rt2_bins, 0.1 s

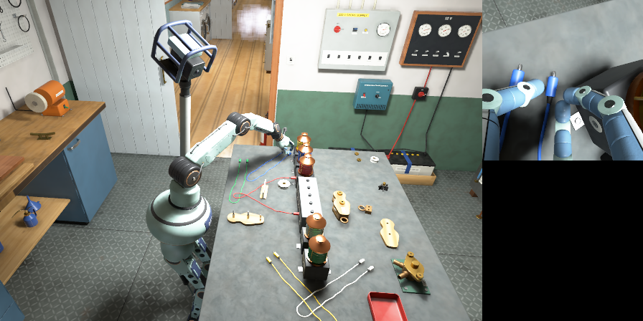R 521 609 50, 49 35 -80, 62 -78 4, 18, tips 0 -32 147, 9 5 146, -8 5 146. Base. Camera 352 -1206 1196, -7 82 -57, 100 9 1

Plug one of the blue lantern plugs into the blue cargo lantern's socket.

0 129 130 124 128 128 129 222 128 128 128 128 128 128 128 128 128 128 128 128
